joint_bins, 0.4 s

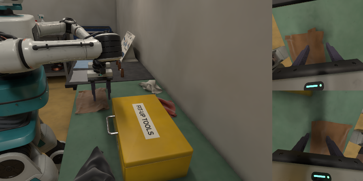R joints 93 8 -108 96 90 -72 10, 390 22 49, 0 0 -100, -98 20 0, 70. L joints 94 39 -110 108 -92 73 148, 419 161 49, -1 1 -100, 98 -21 -1, 69. Torso joints 365. Base. Camera 215 -765 511, 40 79 -46, 90 -43 3

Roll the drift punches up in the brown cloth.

124 125 119 124 125 137 128 140 120 125 124 123 121 121 128 142 126 128 128 128
